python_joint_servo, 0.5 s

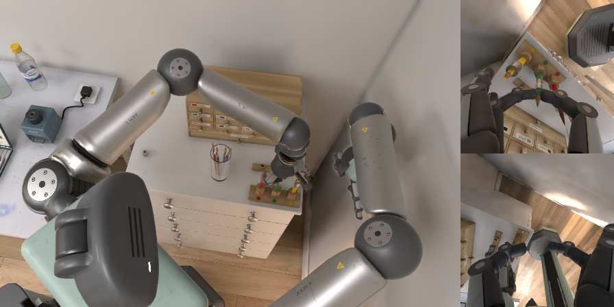R joints 120 14 -128 70 -75 36 -105, 636 -173 212, -2 -5 -100, -41 -91 5, 31, tips 0 -25 129, 23 102 130, 0 23 131, -23 102 129. L joints 110 3 -113 84 -68 19 155, 555 -28 129, 5 -2 -100, -96 28 -5, 2, tips 0 12 128, 23 -77 146, 0 -7 130, -23 -78 145. Torso joints 712. Base. Camera 86 -195 1125, 37 30 -88, 70 -71 5
right.servo_j([2.090, 0.240, -2.233, 1.227, -1.308, 0.632, -1.836])
right.gripper.move(0.031)
right.move_thumb(0.000, -0.025, 0.129)
right.move_index(0.023, 0.102, 0.130)
right.move_middle(0.000, 0.023, 0.131)
right.move_ring(-0.023, 0.102, 0.129)
left.servo_j([1.916, 0.051, -1.980, 1.460, -1.186, 0.337, 2.700])
left.gripper.move(0.002)
left.move_thumb(0.000, 0.012, 0.128)
left.move_index(0.023, -0.077, 0.146)
left.move_middle(0.000, -0.007, 0.130)
left.move_ring(-0.023, -0.078, 0.145)
torso.move(0.712)
base.move(0.000, 0.000, 0.000)

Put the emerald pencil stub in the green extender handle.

right.move_middle(0.000, 0.024, 0.131)
right.move_ring(-0.023, 0.103, 0.129)
left.servo_j([1.916, 0.050, -1.980, 1.459, -1.187, 0.338, 2.700])
left.gripper.move(0.014)
left.move_thumb(0.000, 0.020, 0.129)
left.move_index(0.023, -0.082, 0.143)
left.move_middle(0.000, -0.016, 0.131)
left.move_ring(-0.023, -0.082, 0.143)
